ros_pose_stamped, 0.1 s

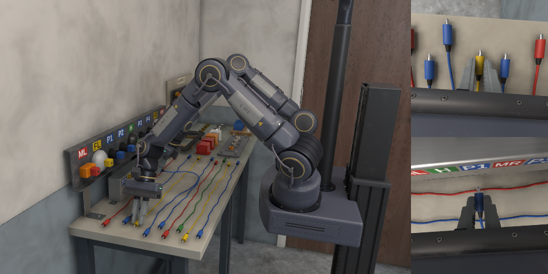R 591 -37 51, 41 0 -91, 0 -100 0, 12. L 521 304 15, 1 41 -91, 100 -3 0, 12. Base. Camera 81 1189 571, 24 -93 -28, -96 -26 3
right_pose: {position: {x: 0.5909, y: -0.0373, z: 0.0512}, orientation: {x: 0.978, y: -0.002, z: 0.209, w: 0.001}}
right_gripper: {position: 0.0122}
left_pose: {position: {x: 0.5214, y: 0.3038, z: 0.0153}, orientation: {x: -0.701, y: -0.682, z: -0.149, w: 0.146}}
left_gripper: {position: 0.0122}
base: {forward: 0.0000, left: 0.0000, turn_left: 0.000}

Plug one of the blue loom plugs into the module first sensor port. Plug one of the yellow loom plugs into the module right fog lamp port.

right_pose: {position: {x: 0.5907, y: -0.0374, z: 0.0512}, orientation: {x: 0.978, y: -0.002, z: 0.209, w: 0.001}}
right_gripper: {position: 0.0003}
left_pose: {position: {x: 0.5215, y: 0.3040, z: 0.0152}, orientation: {x: -0.701, y: -0.682, z: -0.149, w: 0.146}}
left_gripper: {position: 0.0000}
